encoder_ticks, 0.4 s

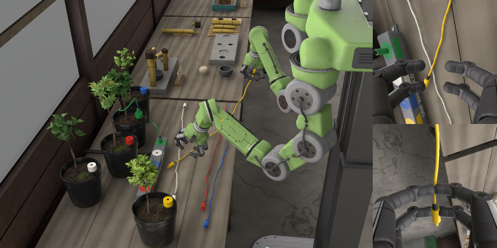R joints 55 -33 59 104 51 -146 15, 255 -507 971, 7 -33 -94, 96 -24 16, 0, tips 18 -6 131, 18 6 132, -18 11 129, -18 -11 129. L joints -31 -11 37 88 33 -105 47, 493 -55 879, 39 -24 -89, -86 25 -44, 26, tips 18 21 131, 18 -21 130, -18 -22 131, -18 21 131. Torso joints 726. Base. Camera 237 1350 1969, 15 -81 -56, -99 -15 -4
2679,1678,2725,3226,2624,387,2214,0,18,-6,131,18,6,132,-18,11,129,-18,-11,129,1691,1921,2474,3045,2425,853,2582,26,18,21,131,18,-21,130,-18,-22,131,-18,21,131,726,0,0,2048

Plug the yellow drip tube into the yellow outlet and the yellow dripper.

2845,1714,2670,3255,2627,484,2110,0,18,20,105,18,-33,89,-18,-25,96,-18,26,95,1691,1922,2474,3044,2424,853,2582,26,18,21,131,18,-21,130,-18,-22,131,-18,22,131,726,0,0,2048
